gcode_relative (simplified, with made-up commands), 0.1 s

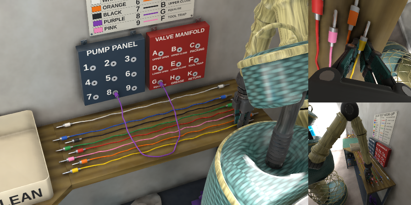R 544 -401 819, -1 -5 -100, -99 15 0, 14. Base. Camera -369 601 2007, 65 -40 -64, -52 -86 1

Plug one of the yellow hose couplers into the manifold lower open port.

G91 G1 X2.2 Y0.2 Z11.3 A0.0 B0.0 C0.0 S0.1
